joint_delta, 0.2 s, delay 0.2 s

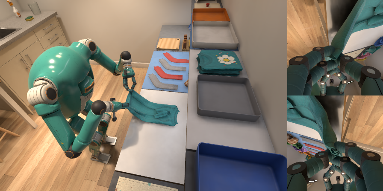R joints 41 29 -4 137 -117 95 48, 406 -68 136, 25 69 -68, -94 0 -35, 0, tips 0 -7 145, 12 6 147, -12 -3 145. L joints 40 27 -2 137 -117 97 47, 406 70 138, 26 -69 -67, 94 1 35, 0, tips 0 6 146, 12 -8 148, -12 -2 145. Torso joints 401. Base. Camera 711 -667 877, -20 67 -71, 97 21 -7

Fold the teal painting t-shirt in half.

R583546500468604527611500t500528481i500476486m500480487 L586577485468617502623500t500484492i500516493m500508496 B500500500
